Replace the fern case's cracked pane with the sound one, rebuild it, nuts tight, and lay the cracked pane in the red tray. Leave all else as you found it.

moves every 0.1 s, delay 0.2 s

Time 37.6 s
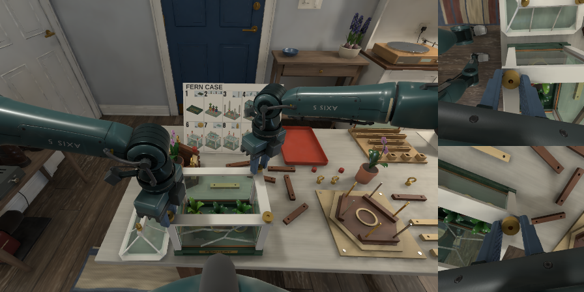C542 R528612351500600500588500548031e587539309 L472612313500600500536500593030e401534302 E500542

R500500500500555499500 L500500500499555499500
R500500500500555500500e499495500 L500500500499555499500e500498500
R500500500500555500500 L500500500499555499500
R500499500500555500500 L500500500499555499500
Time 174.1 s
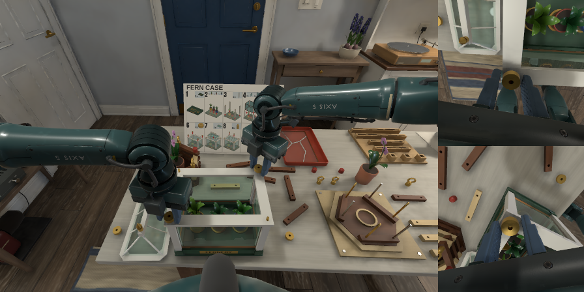C542 R528612351500600499574500433030e587537309 L473612313500600500600500492031e399550300 E500542

R500500500500446500500 L500501500501445502500
R500500500500453501492 L500500500501453501492
R501500500500491500500 L500500500500491500500e500499500
R500500500500532499500e497495501 L500500500499532499492
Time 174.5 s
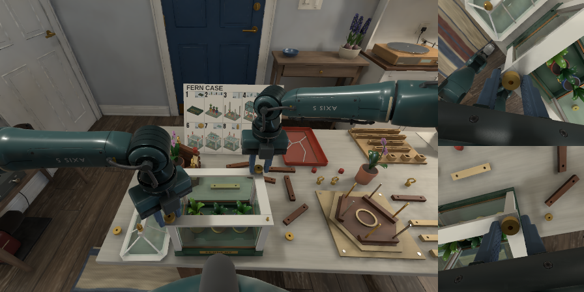C542 R528613351500600500598500518030e587538309 L473613313500600500567500574030e399552300 E500542

R500500500500552499492 L500500500499551499500
R500500500500555500500 L500500499499555499500
R501500500500555500492 L500500499499555499492
R500500500500555499500 L500500500498555499500e500493501
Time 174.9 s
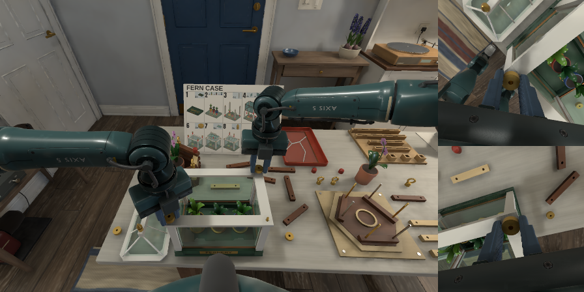C542 R528613351500600500599500483024e587537309 L472613313500600500588500547023e399551300 E500542

R500500500500555499500 L500500500498555499500
R501500500500555499500e498493500 L500500500499555499500
R501500500500555499500 L500500500499555499500
R500500499500555499500 L500500500499555499500
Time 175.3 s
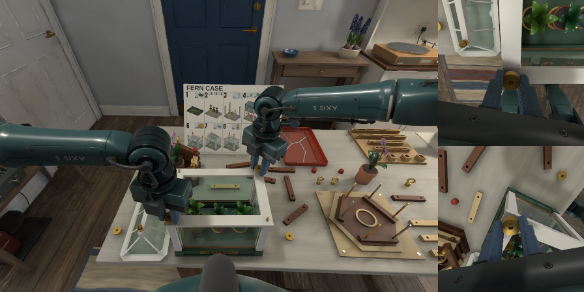C542 R528613351499600500554500416024e587537309 L472613313500600500594500466022e399549300 E500542

R500500499500555499500 L500500500498555499500
R500500499499555499500 L500500500498555499500e501494501
R500500500499555499500e497494500 L501500500498555499500
R500500500500555499500 L501500499498555499500
